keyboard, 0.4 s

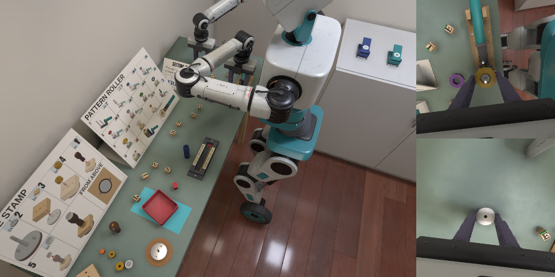R -30 1026 1151, 0 100 0, 94 0 -34, 47. L 138 946 910, 0 100 0, 93 0 -37, 55. Base. Camera 1859, 0 83 55, 100 0 0

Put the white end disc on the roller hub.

R> x10 L> r1 z15
